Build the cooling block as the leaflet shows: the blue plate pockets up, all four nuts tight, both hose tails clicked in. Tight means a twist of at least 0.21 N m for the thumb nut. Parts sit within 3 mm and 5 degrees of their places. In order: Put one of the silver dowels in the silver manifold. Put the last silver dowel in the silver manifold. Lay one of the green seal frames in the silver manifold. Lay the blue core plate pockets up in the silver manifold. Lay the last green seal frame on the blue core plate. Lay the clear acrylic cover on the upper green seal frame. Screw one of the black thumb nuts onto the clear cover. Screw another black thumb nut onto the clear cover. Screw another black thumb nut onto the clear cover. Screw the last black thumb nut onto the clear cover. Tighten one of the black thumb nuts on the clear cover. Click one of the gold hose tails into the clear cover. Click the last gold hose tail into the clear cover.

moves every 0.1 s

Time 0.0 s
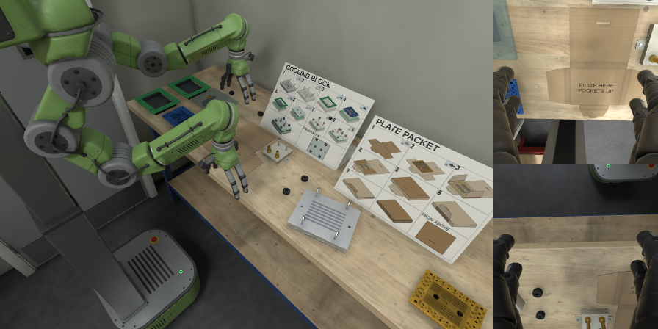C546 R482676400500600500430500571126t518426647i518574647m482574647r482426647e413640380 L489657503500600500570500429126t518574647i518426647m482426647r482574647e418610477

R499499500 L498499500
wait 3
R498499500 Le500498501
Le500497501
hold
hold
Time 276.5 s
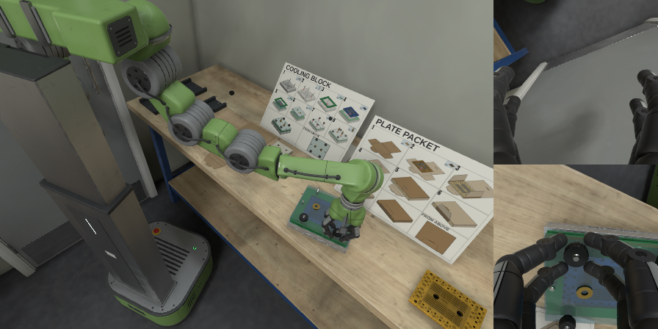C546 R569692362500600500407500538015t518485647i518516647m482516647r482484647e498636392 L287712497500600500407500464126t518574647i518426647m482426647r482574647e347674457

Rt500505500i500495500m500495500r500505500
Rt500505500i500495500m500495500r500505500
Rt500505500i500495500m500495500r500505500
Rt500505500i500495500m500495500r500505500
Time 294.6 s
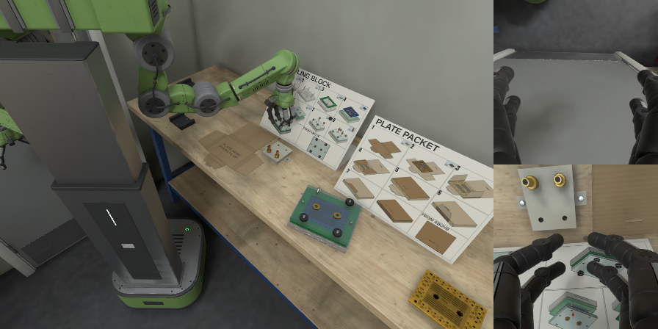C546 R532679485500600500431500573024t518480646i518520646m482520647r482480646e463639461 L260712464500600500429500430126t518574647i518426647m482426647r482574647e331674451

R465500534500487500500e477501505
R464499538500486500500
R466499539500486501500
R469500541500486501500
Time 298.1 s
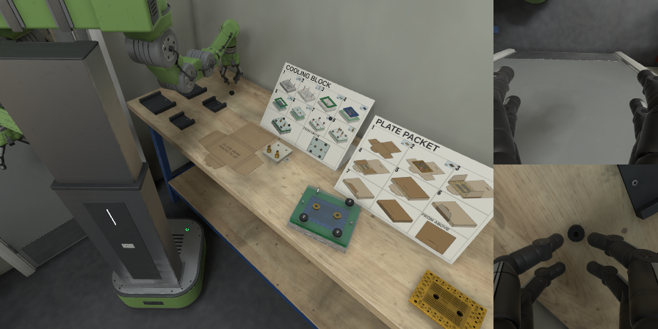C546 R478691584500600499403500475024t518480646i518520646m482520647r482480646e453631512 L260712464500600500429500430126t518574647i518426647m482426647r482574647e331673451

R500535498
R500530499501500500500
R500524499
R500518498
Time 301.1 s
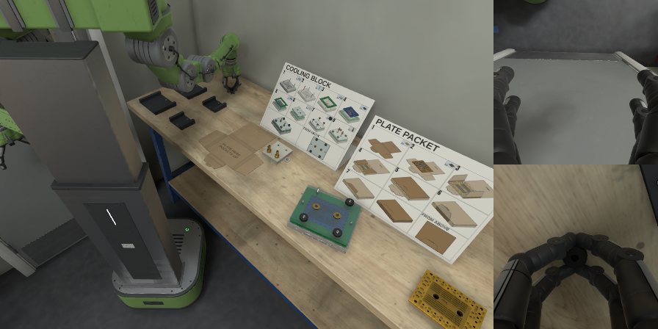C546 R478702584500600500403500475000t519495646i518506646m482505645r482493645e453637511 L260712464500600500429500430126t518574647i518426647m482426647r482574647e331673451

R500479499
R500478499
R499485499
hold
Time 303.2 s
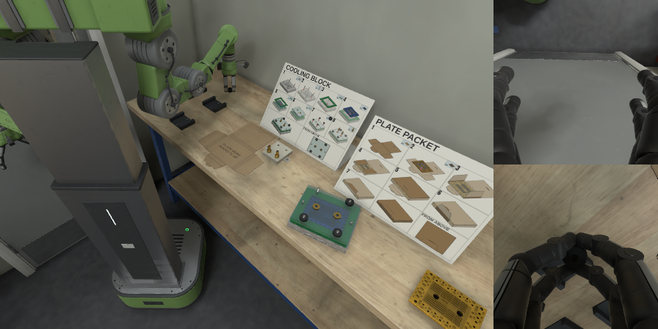C546 R478683551500600500509500400000t519495646i518506646m482504645r482493645e446634482 L260712464500600500429500430126t518574647i518426647m482426647r482574647e331674451

hold
R500499499
hold
hold
B498499494
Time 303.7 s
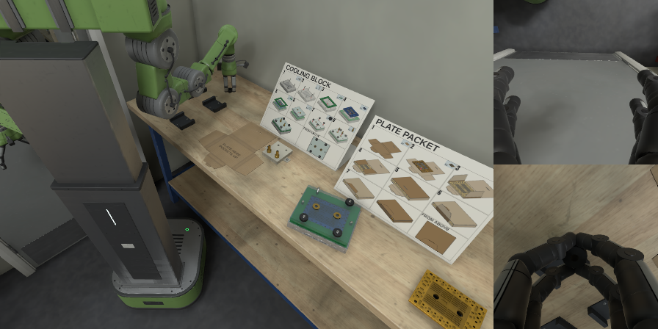C546 R478683550500600500511500401000t519495646i518506646m482504645r482493645e446634482 L260712464500600500429500430126t518574647i518426647m482426647r482574647e331674451

B495498484
R501499498 B492497472
B489496462
B485495452
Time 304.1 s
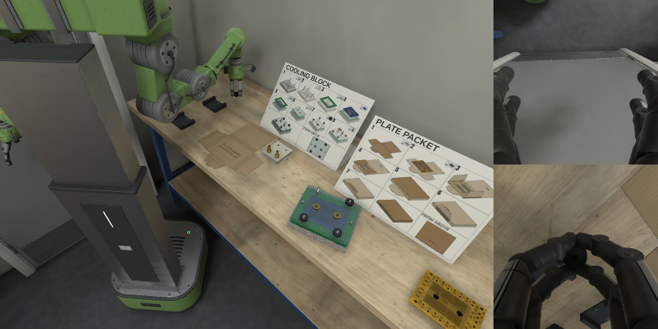C546 R488682539500600500503500400000t519495646i518506646m482504645r482493645e451634473 L264713470500600500424500435126t518574647i518426647m482426647r482574647e334674452

B482494443
B480493436
B479493430
B478493426
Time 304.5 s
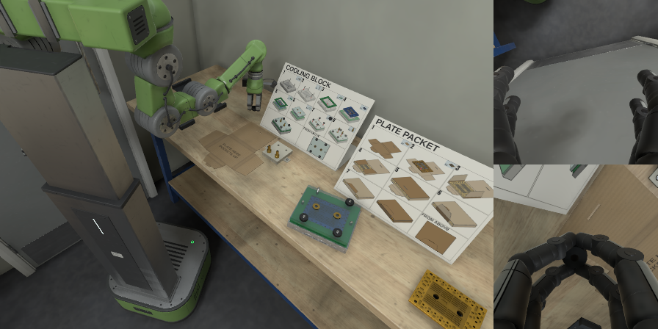C546 R510682508500600500483500401000t519495646i518506646m482504645r482493645e460634450 L276712483500600500413500451126t518574647i518426647m482426647r482574647e342674452

B477493424
B477493423
B477492423
B478492427
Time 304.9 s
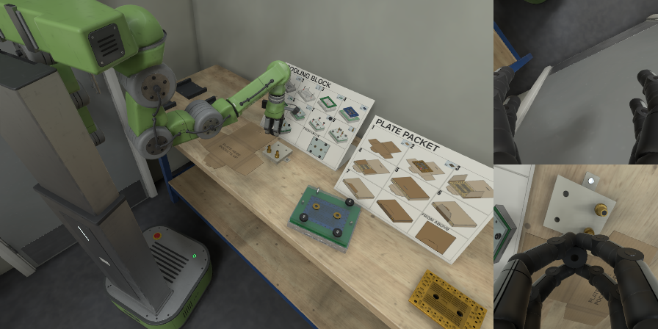C546 R528682465500600500461500408000t519495646i518506646m482504645r482493645e466634421 L295712497500600500404500473126t518574647i518426647m482426647r482574647e351674450

B479493432
B481494439
B484495447
B487496454
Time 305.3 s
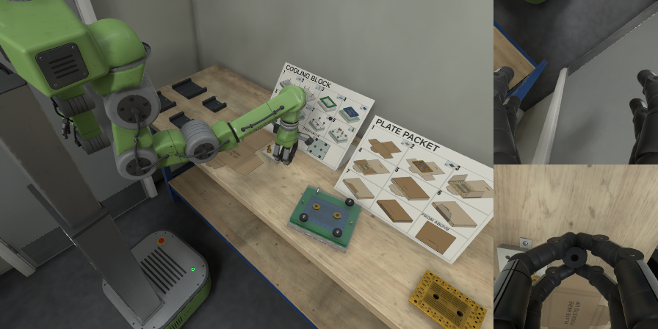C546 R534683428500600501444500417000t519495646i518506646m482504645r482493645e465634397 L311712503500600500400500492126t518574647i518426647m482426647r482574647e357674447

B490496465
B493497476
B496498487
hold
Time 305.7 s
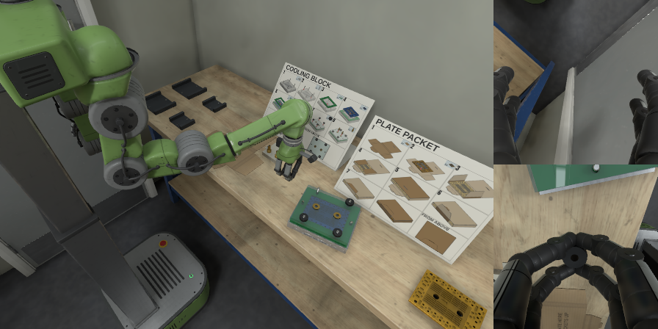C546 R534682412500600501437500422000t519495646i518506646m482504645r482493645e463634387 L318712505500600500400500500126t518574647i518426647m482426647r482574647e360674446

hold
hold
hold
hold
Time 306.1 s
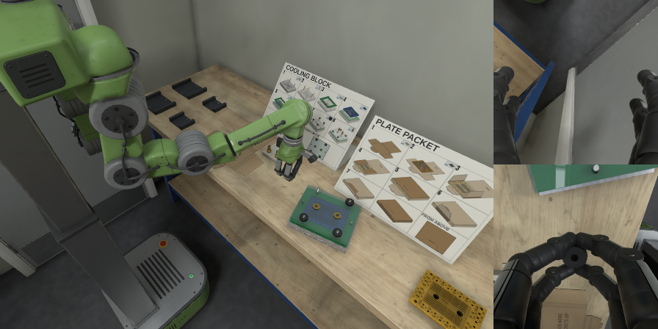C546 R535683413500600500437500422000t519495646i518506646m482504645r482493645e463634387 L319712506500600500400500500126t518574647i518426647m482426647r482574647e360674446

hold
R506497496500491500500
R514494493500482500500
R519493491500476500500
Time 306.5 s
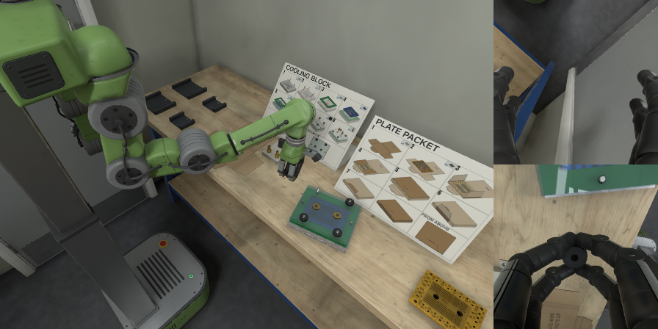C546 R537681412500600500449500414000t519495646i518506646m482504645r482493645e466632387 L318712505500600500400500500126t518574647i518426647m482426647r482574647e360674446

R522492490500472500500
R523491489500469500500
R523491488500469499500
R521492489500472499500
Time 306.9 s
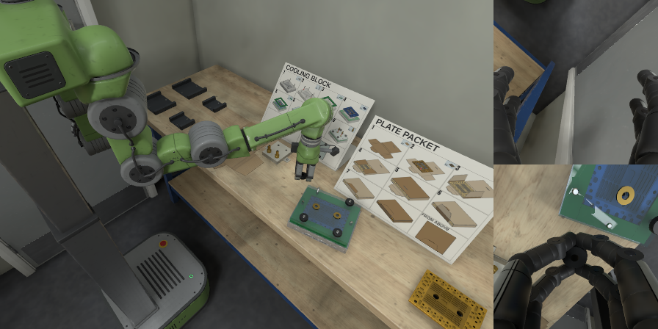C546 R548678407500600500491500400000t519495646i518506646m482504645r482493645e474626387 L319712506500600500400500500126t518574647i518426647m482426647r482574647e360674446

R519493490500474499500
R516495492501477499500
R513498493500481500500e513497499
R509503495500488500500e509503500
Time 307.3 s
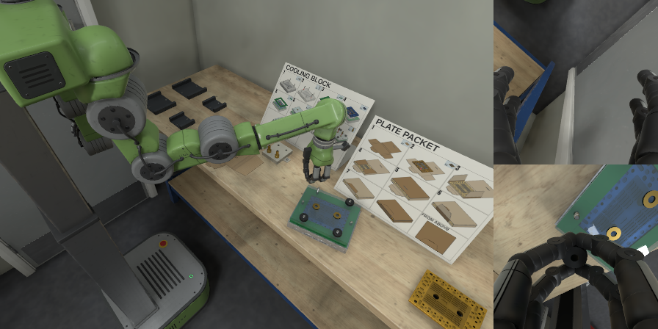C546 R555677404499600500526500404000t519495646i518506646m482504645r482493645e481622387 L319712505500600500400500500126t518574647i518426647m482426647r482574647e360674446

R505507498500494499500
hold
hold
R499499499
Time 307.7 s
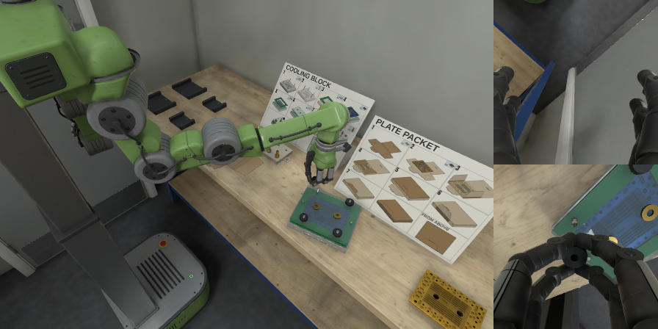C546 R557679403500600500532500405000t519495646i518506646m482504645r482493645e482623387 L319712505500600500400500500126t518574647i518426647m482426647r482574647e360674446

hold
R501500500
R509507503
R515515505
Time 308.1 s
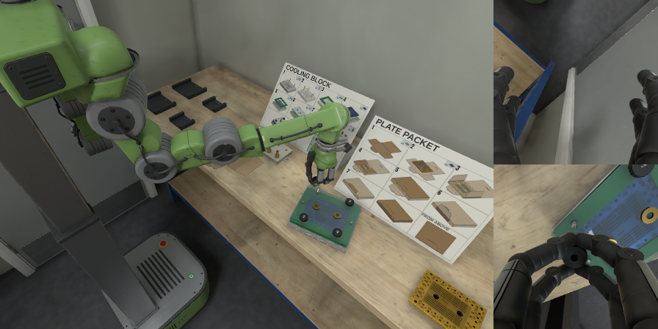C546 R559680404500600500531500405000t519495646i518506646m482504645r482493645e484624387 L318712505500600500400500500126t518574647i518426647m482426647r482574647e360674446

R511515504
R504512501
R500508500
R498504499
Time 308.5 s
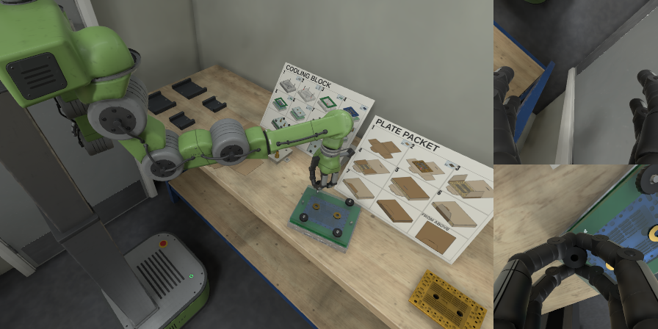C546 R562686405500600500531500405000t519495646i518506646m482504645r482493645e487625388 L319712506500600500400500500126t518574647i518426647m482426647r482574647e360674446

hold
hold
hold
R500500500
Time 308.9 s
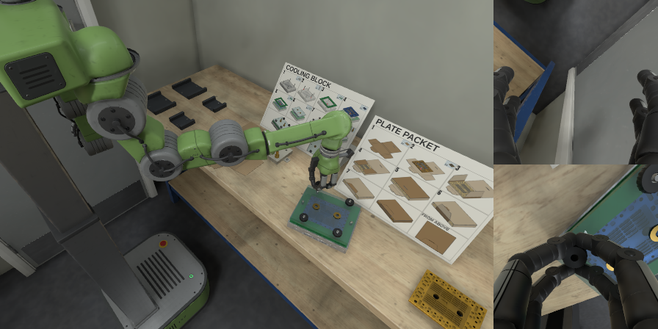C546 R562687405500600500531500405000t519495646i518506646m482504645r482493645e487626388 L319712505500600500400500500126t518574647i518426647m482426647r482574647e360674446

hold
hold
R498500500
R498502500
R499503500
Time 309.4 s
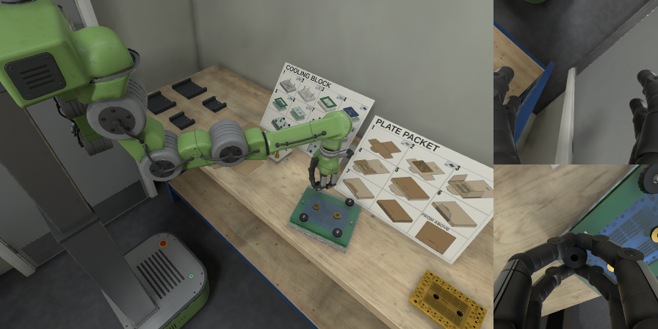C546 R562687405500600500531500405000t519495646i518506646m482504645r482493645e487626388 L319712505500600500400500500126t518574647i518426647m482426647r482574647e360674446

R499503499
R499503499
R499503499
R499503500
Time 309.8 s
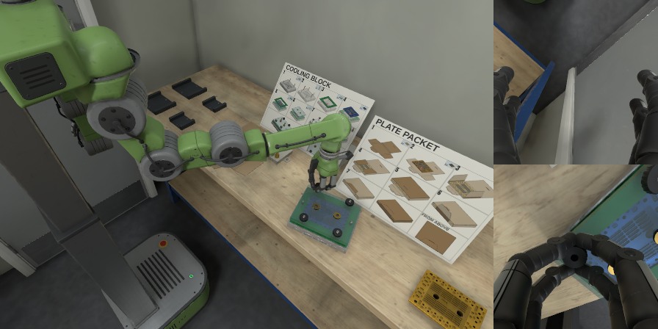C546 R562689405500600500531500405000t519495646i518506646m482504645r482493645e487627388 L319712505500600500400500500126t518574647i518426647m482426647r482574647e360674446

R499503500
R499503500
R499503499
R499503499
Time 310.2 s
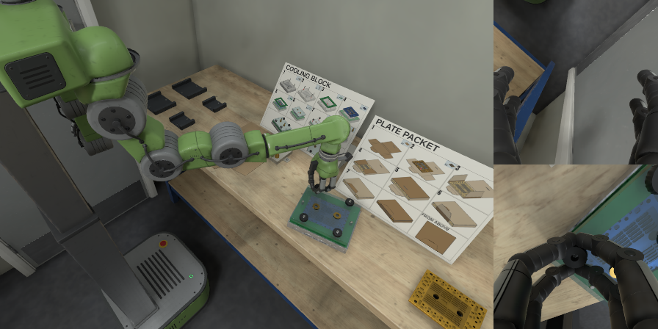C546 R562691405500600500531500405000t519495646i518506646m482504645r482493645e487628388 L319712505500600500400500500126t518574647i518426647m482426647r482574647e360674446

R499503500
hold
R499499500t499510495i500485493
hold
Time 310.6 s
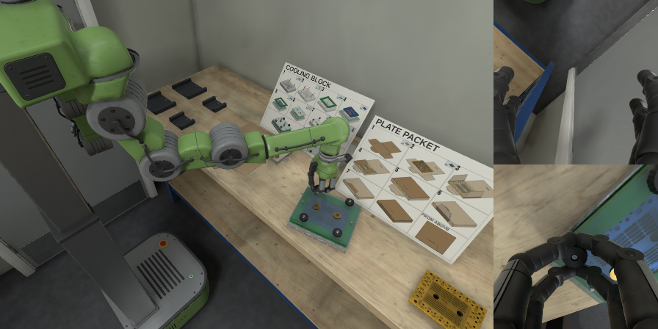C546 R562692405500600500531500405000t519495646i518506646m482502645r482496644e487628388 L319712505500600500400500500126t518574647i518426647m482426647r482574647e360674446

hold
R499500500500513500500t499514493i500479489m500483491r500516492
R499501500500534500500t499516492i500476487m500481489r500518490
R499501500500548500500m500480488
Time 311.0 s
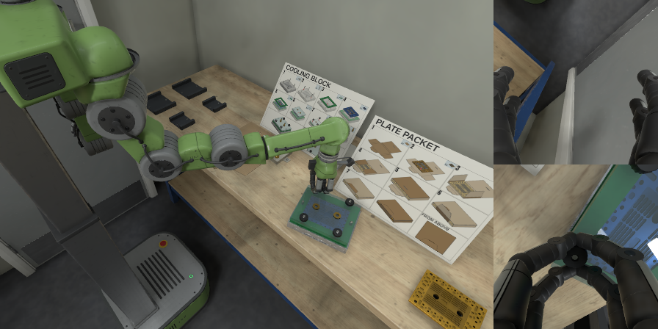C546 R562692405500600500498500400000t519495646i518506646m482502645r482496644e486630388 L318712505500600500400500500126t518574647i518426647m482426647r482574647e360674446

R499502500500553500500r500518490
R500502500501555500500
R500501500501554500500
R500502499500554501500
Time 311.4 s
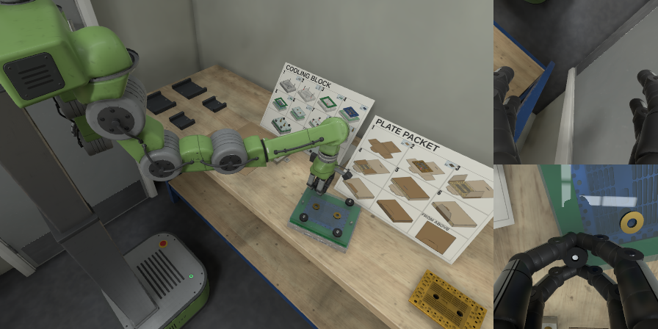C546 R562692405501600500426501433000t519496646i518506646m482503645r482497644e486634388 L318712505500600500400500500126t518574647i518426647m482426647r482574647e360674446

R500502499500554501500
R500502499500554500500
R499502499500554500500
R499502499500554500500
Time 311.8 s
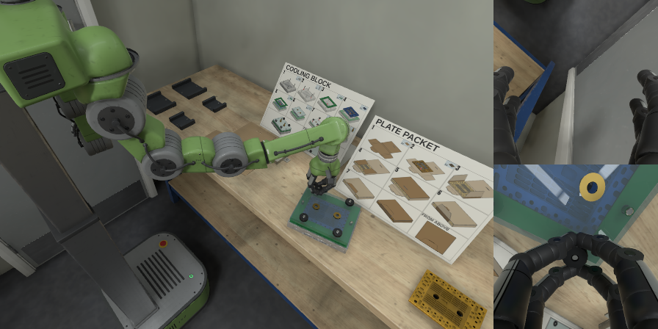C546 R562692405501600500400501509000t519496646i518506646m482502645r482497644e487637388 L318712506500600500400500500126t518574647i518426647m482426647r482574647e360674446

R500502499500554500500
R500503499500553500500
R499503498500554500500
R499504498501554500500
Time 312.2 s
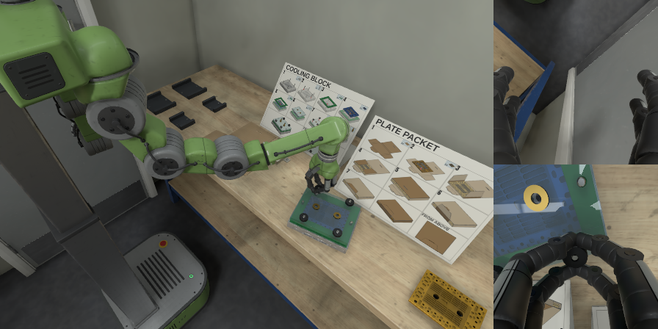C546 R562692405501600499439501579000t519496646i518506646m482502645r482497644e487640388 L318712506500600500400500500126t518574647i518426647m482426647r482574647e360674446

R499504498501554501500
R499504498500554501500
R499505498500554500500
R499505498500554500500
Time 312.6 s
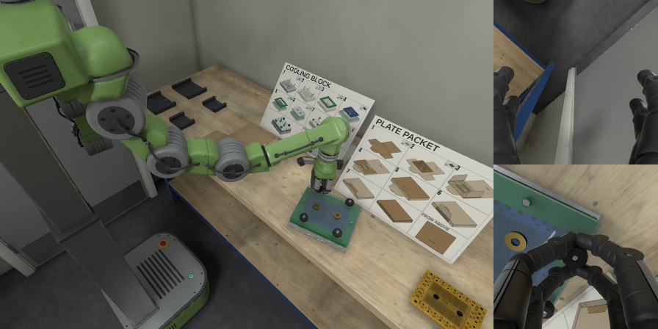C546 R562692405501600500516500599000t519496646i518506646m482503645r482497644e488642388 L318712506500600500400500500126t518574647i518426647m482426647r482574647e360674446

R499505498500554501500
R498505499500554501500
R498506499500554500500
R498506499500554500500t499516491
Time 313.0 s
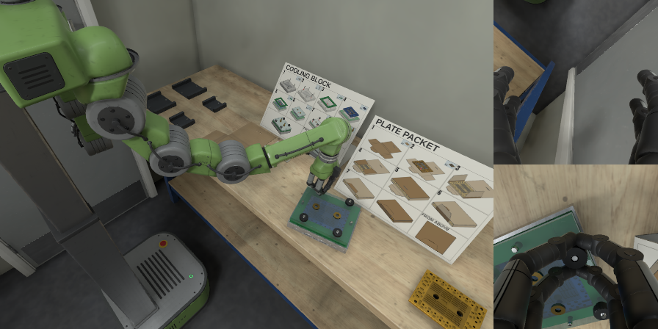C546 R562692405500600500583500555000t519496646i518506646m482502645r482496644e489644388 L318712506500600500400500500126t518574647i518426647m482426647r482574647e360674446

R498506499500553500500
R498507499500554500500
R498507499500554501500
R498507499500542501500
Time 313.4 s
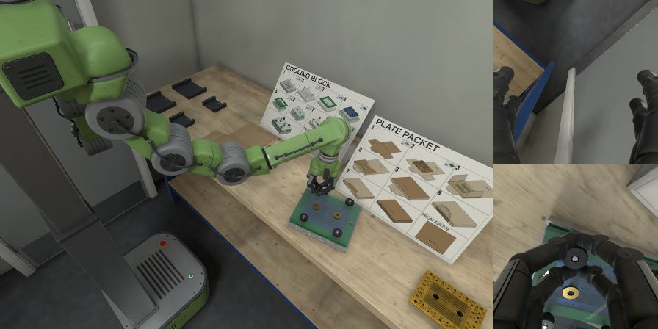C546 R562692405500600500598500479000t519496646i518506646m482502645r482497644e489646388 L318712505500600500400500500126t518574647i518426647m482426647r482574647e360674446

R498507499500520501500
hold
hold
R499500500t499515492
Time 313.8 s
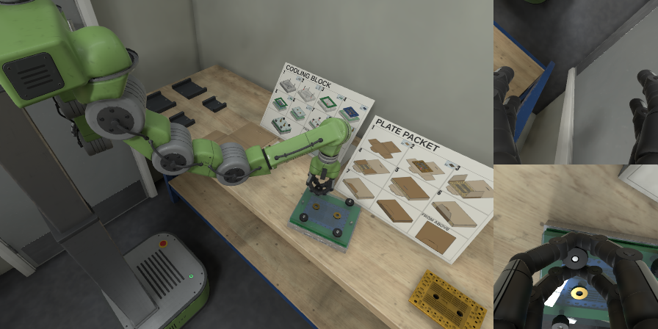C546 R562693405500600500595500469000t520498645i518504645m482502645r482497644e489646388 L318712505500600500400500500126t518574647i518426647m482426647r482574647e360674446

R499499500500495501500t499507495i500485492m500488493r500510494
R499500500500475500500t499494500i500501498m500503499r500496500
R498500500500454500500t499485502i500512501m500515502r500487503
R498500500500445500500t499484502i500515501m500518503r500486503
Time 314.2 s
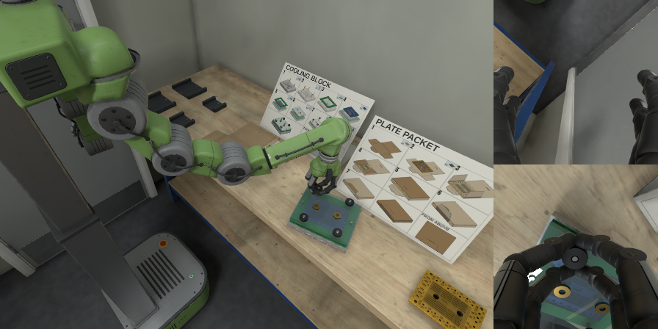C546 R562693405500600500599500516003t519490645i518509645m482506644r482491645e489646388 L319712505500600500400500500126t518574647i518426647m482426647r482574647e360674446

R498499499500443500500t499485503i500515502m500519504r500485504
R499499499500443500500t499494501m500512502r500492501
R500499499500443500500t500499500i500502500m500503500r500498500
R499500499500443500500t500502500i500499500m500499500
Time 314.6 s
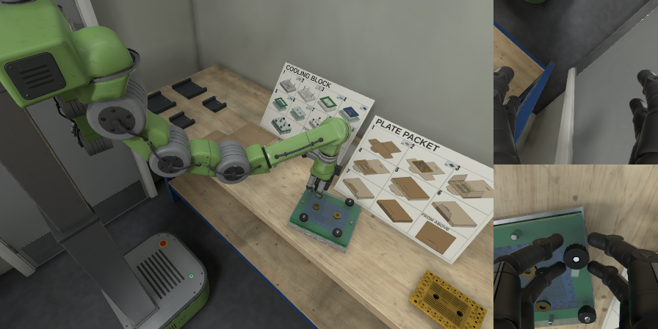C546 R562693405500600500551500586024t518480647i518520646m482521647r482481647e488644388 L319712506500600500400500500126t518574647i518426647m482426647r482574647e360674446

R499500500500444500500i500498500m500497500
R499499500500444500500m500498500r500501500
R499499499500444500500
R499499499500443500500
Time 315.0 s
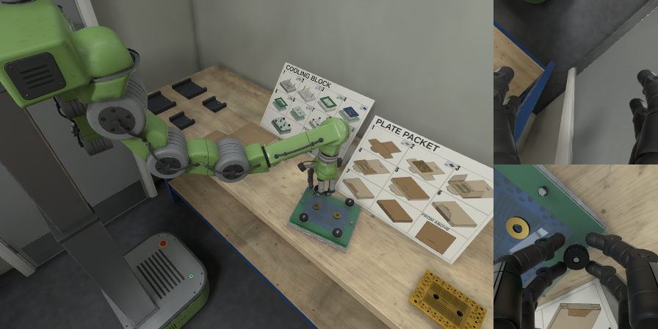C546 R562693405500600500468500595021t518482647i518519646m482519647r482481646e488642388 L319712505500600500400500500126t518574647i518426647m482426647r482574647e360674446

R499499500500443500500
R499500500500443500500
R499500499500444500500
R499499499500444500500
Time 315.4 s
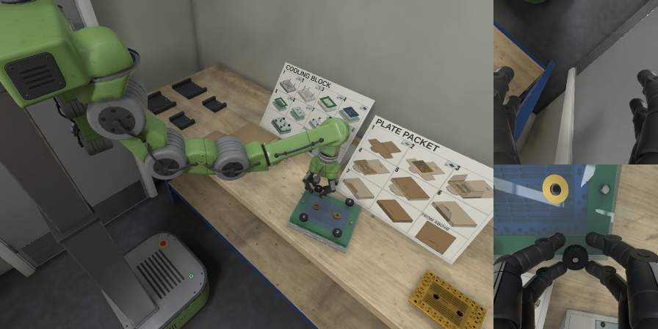C546 R562693405500600500407500537021t518482647i518518646m482518647r482482646e487640388 L319712505500600500400500500126t518574647i518426647m482426647r482574647e360674446

R499499499500443500500
R499500499500443500500
R499500499500444500500
R499499500500444500500e498491500
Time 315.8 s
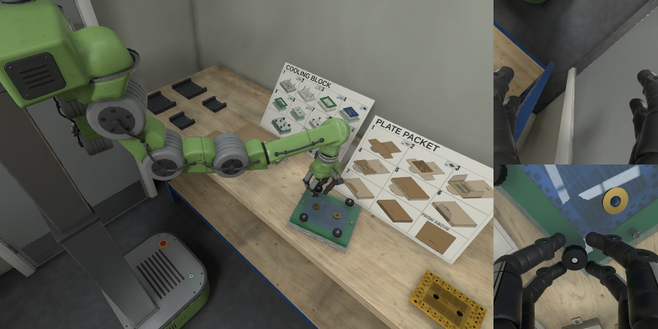C546 R562693405500600500411500454020t518482647i518518646m482518647r482482646e487637388 L318712506500600500400500500126t518574647i518426647m482426647r482574647e360674446

R499500500500443499500
R499500499500443500500
R499500499500444500500
R499499499501444500500
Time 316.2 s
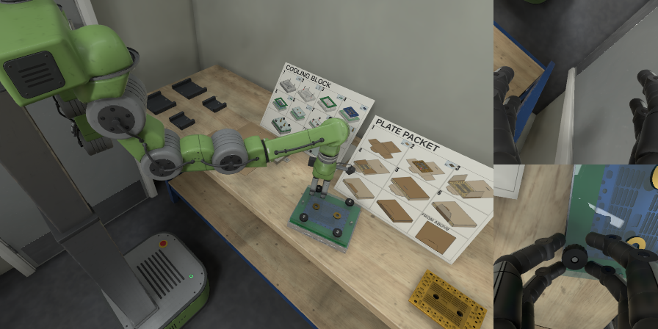C546 R562693405500600500478500402020t518482647i518518646m482518647r482478647e487634388 L318712506500600500400500500126t518574647i518426647m482426647r482574647e360673446

R498500499500443500500
R499500499500443500500
R499500499500447500500r500502500
R499500499500467500500
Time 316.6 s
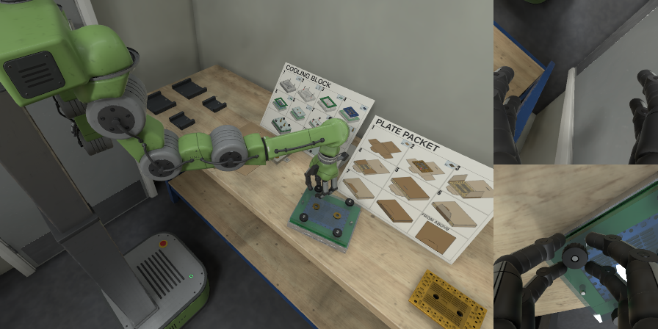C546 R562693405500600500555500416020t518482647i518518646m482518647r482482647e486630388 L318712505500600500400500500126t518574647i518426647m482426647r482574647e360673446

R499499500500489500500
hold
Rr500499500
Rt500504500i500497500m500497500r500503500
R500497499t500506500i500495500m500495500r500505500
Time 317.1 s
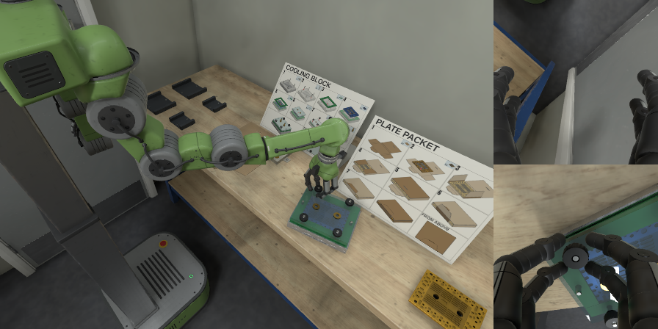C546 R562693405500600500558500418020t518483647i518518647m482518647r482483647e486630388 L319712506500600500400500500126t518574647i518426647m482426647r482574647e360673446

R500495499
Rt500506500i500495500m500495500r500505500
R499498499500504500500t500506500i500495500m500495500r500505500
R499499499500522500500t500501499i500495500m500495500r500505500
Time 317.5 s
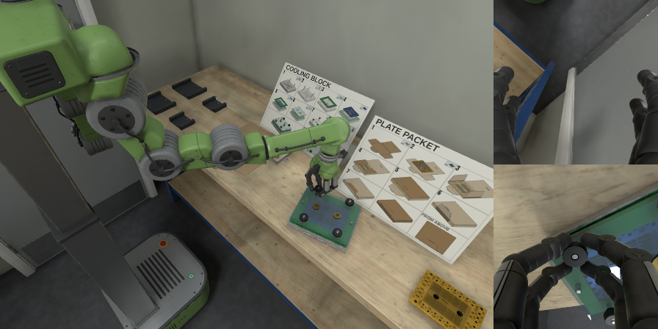C546 R562692405500600500556500417008t518489648i518512647m482512647r482489647e487630388 L319712506500600500400500500126t518574647i518426647m482426647r482574647e360673446

R500500499500542500500t500500499i500495500m500495500r500505500
R499500499500551500500i500495500m500495500r500505500
R499499499500553500500t500502500i500499500m500499500r500501500
R500499499500553499500t500508497i500491496m500491496r500508496
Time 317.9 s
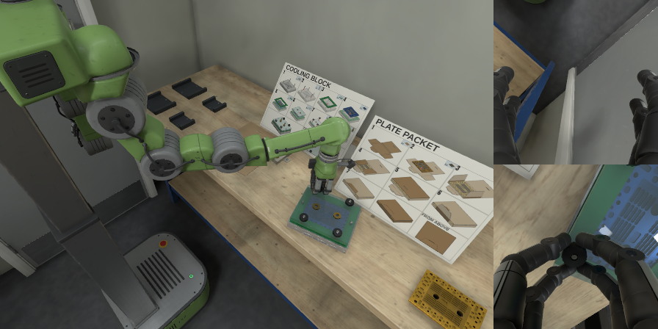C546 R562692405500600500488500401004t519488647i518508647m482508647r482493647e487633388 L318712505500600500400500500126t518574647i518426647m482426647r482574647e360673446

R500499500500553499500t500515493i500483490m500482490r500517490
R500499499500553500500t500518491i500478487m500476486r500523486
R500499499500553500500t500516492i500479488r500522487
R500498499500553500500t499512494i500482490r500522488
